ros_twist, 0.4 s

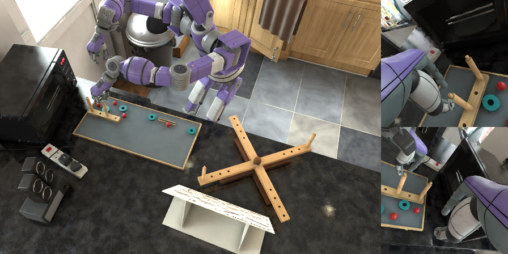R 540 -222 242, 0 0 -100, 99 17 0, 15, tips 15 26 125, 15 68 126, 7 43 74, -10 40 66. L 645 -66 160, 0 0 -100, -99 16 0, 13, tips 15 -27 124, 15 -67 125, 6 -43 74, -10 -40 66. Base. Camera 946 950 1345, -37 -43 -82, -77 64 1

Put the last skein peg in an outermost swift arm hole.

right_twist: {linear: {x: 0.000, y: 0.001, z: 0.001}, angular: {x: 0.00, y: 0.00, z: 0.00}}
right_gripper: {position: 0.015}
right_thumb: {thumb_x: 0.000, thumb_y: 0.000, thumb_z: 0.000}
right_index: {index_x: 0.000, index_y: 0.000, index_z: 0.000}
right_middle: {middle_x: 0.000, middle_y: 0.000, middle_z: 0.000}
right_ring: {ring_x: 0.000, ring_y: 0.000, ring_z: 0.000}
left_twist: {linear: {x: 0.000, y: 0.001, z: -0.006}, angular: {x: 0.00, y: 0.00, z: 0.00}}
left_gripper: {position: 0.013}
left_thumb: {thumb_x: 0.000, thumb_y: 0.000, thumb_z: 0.000}
left_index: {index_x: 0.000, index_y: 0.000, index_z: 0.000}
left_middle: {middle_x: 0.000, middle_y: 0.000, middle_z: 0.000}
left_ring: {ring_x: 0.000, ring_y: 0.000, ring_z: 0.000}
cmd_vel: {linear: {x: 0.000, y: 0.000}, angular: {z: 0.000}}
